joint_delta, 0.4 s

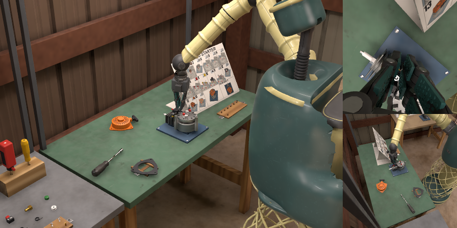R joints 128 26 23 104 -54 -42 110, 739 -231 109, 0 0 -100, -94 -35 0, 9. Torso joints 706. Base. Camera -509 1472 1279, 53 -69 -50, -79 -61 0

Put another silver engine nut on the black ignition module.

R503495494502506505519491
